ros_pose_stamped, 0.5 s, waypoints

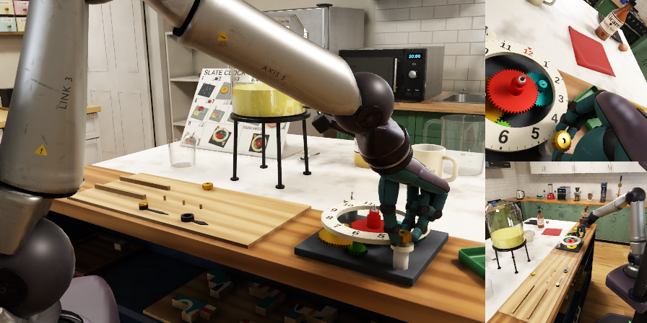R 579 32 71, -1 0 -100, 95 30 -1, 19, tips 14 29 124, 24 63 126, 7 62 125, -10 42 56, -22 42 51. Base. Camera 187 -543 359, 24 94 -25, 97 -26 -3
pose: {position: {x: 0.5793, y: 0.0317, z: 0.0714}, orientation: {x: -0.590, y: -0.807, z: 0.003, w: 0.003}}
gripper: {position: 0.0189}
thumb: {thumb_x: 0.0140, thumb_y: 0.0289, thumb_z: 0.1241}
index: {index_x: 0.0240, index_y: 0.0633, index_z: 0.1255}
middle: {middle_x: 0.0066, middle_y: 0.0622, middle_z: 0.1252}
ring: {ring_x: -0.0105, ring_y: 0.0421, ring_z: 0.0564}
little: {little_x: -0.0221, little_y: 0.0416, little_z: 0.0508}
base: {forward: 0.0000, left: 0.0000, turn_left: 0.000}

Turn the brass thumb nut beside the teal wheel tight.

pose: {position: {x: 0.5794, y: 0.0343, z: 0.0718}, orientation: {x: -0.844, y: -0.536, z: 0.000, w: 0.000}}
gripper: {position: 0.0041}
thumb: {thumb_x: 0.0169, thumb_y: 0.0433, thumb_z: 0.1203}
index: {index_x: 0.0228, index_y: 0.0566, index_z: 0.1236}
middle: {middle_x: 0.0063, middle_y: 0.0562, middle_z: 0.1230}
ring: {ring_x: -0.0107, ring_y: 0.0423, ring_z: 0.0563}
little: {little_x: -0.0215, little_y: 0.0416, little_z: 0.0514}
base: {forward: -0.0001, left: 0.0001, turn_left: 0.000}
